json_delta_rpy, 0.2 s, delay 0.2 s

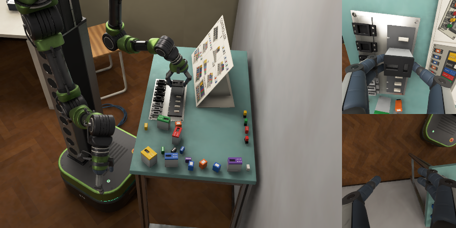R 500 -445 153, 0 0 -100, -42 91 0, 79, tips 0 -49 146, 12 48 147, -12 48 147. L 400 228 69, -1 -1 -100, 89 46 -1, 49, tips 0 32 144, 12 -34 146, -12 -34 146. Base. Camera 1104 -943 1303, -37 58 -73, 84 54 1

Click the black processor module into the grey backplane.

{"right": {"position": {"x": -0.4, "y": 0.1, "z": 0.3}, "grip": 0.64}, "left": {"position": {"x": -0.3, "y": 0.1, "z": -2.3}, "grip": 0.37, "thumb": {"thumb_x": 0.0, "thumb_y": 33.3, "thumb_z": 12.4}, "index": {"index_x": 0.0, "index_y": -29.4, "index_z": 8.3}, "middle": {"middle_x": 0.0, "middle_y": -29.4, "middle_z": 8.4}}}
